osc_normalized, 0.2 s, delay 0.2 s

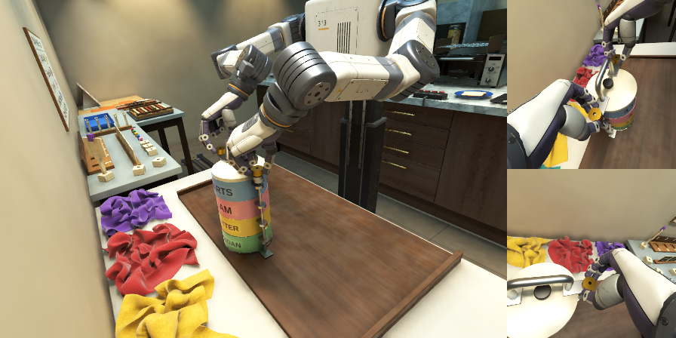R 665 16 249, 18 20 -96, 75 -66 0, 20, tips 15 29 124, 23 64 125, 6 65 125, -10 41 57, -21 41 51. L 695 180 250, -23 -15 -96, -54 84 0, 19, tips 14 -29 124, 24 -64 126, 6 -62 125, -10 -42 57, -22 -41 51. Base. Camera 1019 556 488, -58 -69 -43, -73 68 -10

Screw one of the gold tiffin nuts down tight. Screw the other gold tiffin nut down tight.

[0.000, 0.000, 0.000, 0.000, 0.001, 0.249, 0.46, 0.000, -0.032, 0.003, 0.000, 0.022, 0.000, 0.001, 0.025, 0.003, 0.006, -0.006, 0.000, -0.002, -0.006, 0.006, -0.008, 0.002, -0.004, -0.003, 0.002, 0.307, 0.51, -0.004, 0.039, 0.003, 0.003, -0.035, 0.004, 0.000, -0.028, 0.002, 0.001, 0.006, 0.000, 0.000, 0.000, 0.000, 0.000, 0.000, 0.000]
